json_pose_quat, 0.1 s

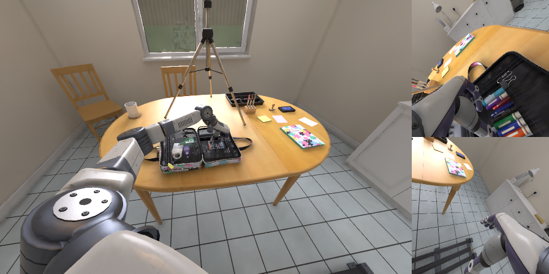R 477 -408 946, 0 0 -100, 100 0 0, 96, tips 15 -12 123, 21 106 124, 4 106 125, -13 107 122, -28 104 102. L 657 324 779, 5 5 -100, -69 72 1, 37, tips 14 15 122, 19 -31 96, 6 -43 74, -10 -39 67, -21 -39 59. Base. Head 36 39. Camera 119 50 1301, 63 45 -63, 58 -81 0
{"right": {"position": [0.477, -0.408, 0.946], "rotation": [0.000, 0.707, 0.707, 0.000], "gripper": 0.096, "thumb": [0.015, -0.012, 0.123], "index": [0.021, 0.106, 0.124], "middle": [0.004, 0.106, 0.125], "ring": [-0.013, 0.107, 0.122], "little": [-0.028, 0.104, 0.102]}, "left": {"position": [0.657, 0.324, 0.779], "rotation": [0.031, -0.372, 0.928, 0.016], "gripper": 0.037, "thumb": [0.014, 0.015, 0.122], "index": [0.019, -0.031, 0.096], "middle": [0.006, -0.043, 0.074], "ring": [-0.010, -0.039, 0.067], "little": [-0.021, -0.039, 0.059]}, "base": [0.000, 0.000, 0.000], "head": [0.621, 0.687]}

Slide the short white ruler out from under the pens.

{"left": {"position": [0.658, 0.325, 0.787], "rotation": [0.033, -0.372, 0.927, 0.013], "gripper": 0.035, "thumb": [0.015, 0.012, 0.123], "ring": [-0.010, -0.040, 0.067]}, "head": [0.619, 0.687]}
